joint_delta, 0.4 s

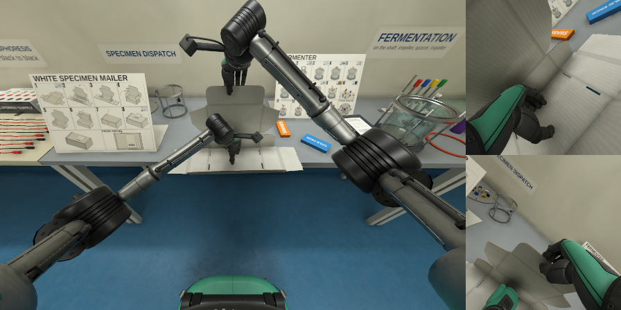R joints 76 11 -49 88 28 -93 42, 609 9 1073, 15 0 -99, 98 12 15, 0, tips 17 55 120, 21 67 125, 4 66 124, -12 66 121, -27 66 109. L joints 54 17 -55 89 27 -78 39, 555 -6 840, -8 0 -100, -97 25 8, 45, tips 15 -17 125, 21 -78 126, 4 -77 125, -12 -77 122, -28 -78 109. Torso joints 246. Base. Head 0 40. Camera 135 0 1298, 68 0 -73, 0 -100 0

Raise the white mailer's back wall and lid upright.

R492503499516499489507500t502515491i500486496m500495498r500497499l500500500 L500496498485505502494502t500501500i500499500m500497501l500500500 B500500500
